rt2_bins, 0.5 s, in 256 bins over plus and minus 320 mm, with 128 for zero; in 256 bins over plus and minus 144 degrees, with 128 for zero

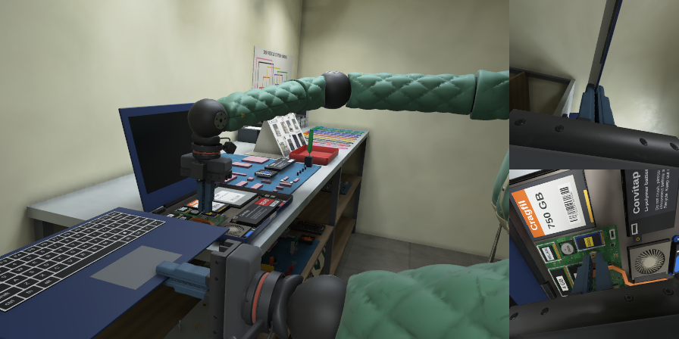R 807 236 40, 0 0 -100, -100 0 0, 7. L 654 613 88, 100 0 0, 0 0 100, 3. Base. Camera 392 999 343, 35 -91 -23, -93 -37 6

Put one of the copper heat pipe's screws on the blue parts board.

0 123 87 134 128 128 128 255 128 128 128 128 128 128 255 128 128 128
